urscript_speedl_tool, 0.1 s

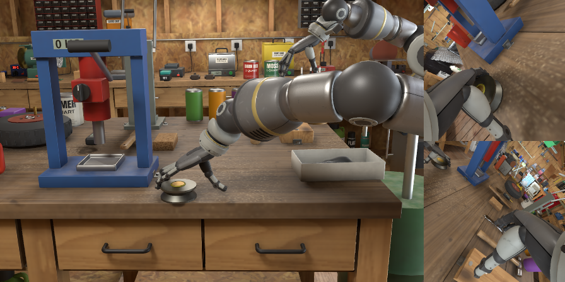R 254 149 1295, 0 100 0, -100 0 4, 81, tips 13 -10 103, 18 89 104, 3 90 105, -11 90 102, -24 88 86. L -50 360 915, 0 100 0, 97 0 -24, 81, tips 12 32 89, 18 -107 92, 4 -111 91, -11 -112 87, -26 -105 69. Camera 368, -1 26 97, 100 2 0

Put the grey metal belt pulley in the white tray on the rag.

speedl(in_tool([0.000, 0.000, 0.000, 0.00, 0.00, 0.00]), a=5) # right
rq_move(0) # right
set_thumb([0.000, 0.000, 0.000]) # right
set_index([0.000, 0.000, 0.000]) # right
set_middle([0.000, 0.000, 0.000]) # right
set_ring([0.000, 0.000, 0.000]) # right
set_little([0.000, 0.000, 0.000]) # right
speedl(in_tool([0.026, -0.046, -0.032, 0.00, 0.00, 0.00]), a=5) # left
rq_move(0) # left
set_thumb([0.002, -0.020, 0.014]) # left
set_index([0.000, 0.000, 0.000]) # left
set_middle([0.001, 0.035, 0.020]) # left
set_ring([0.000, 0.000, 0.000]) # left
set_little([0.010, 0.029, 0.032]) # left
